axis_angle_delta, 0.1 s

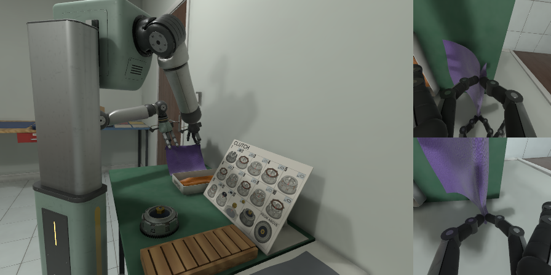R 671 -135 149, 24 -22 -94, 65 76 -1, 0, tips 0 -5 142, 23 102 129, 0 13 146, -23 102 129. L 522 -2 151, 17 -15 -97, 66 76 0, 0, tips 0 4 142, 23 -102 129, 0 -13 146, -23 -102 130. Base. Camera -584 -638 458, 93 33 -19, 34 -94 7

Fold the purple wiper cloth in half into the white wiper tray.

right position: 0.0 0.0 0.6; thumb: 0.0 0.4 -0.2; index: 0.0 0.1 0.0; middle: 0.0 -0.5 -0.1; ring: 0.0 -0.1 0.0
left position: 0.0 0.1 0.5; rotation: 0.50 0.17 0.85 0.1; thumb: 0.0 -0.2 -0.1; index: 0.0 0.0 0.1; middle: 0.0 0.5 -0.1; ring: 0.0 -0.1 -0.1
base: 0.0 0.0 0.0
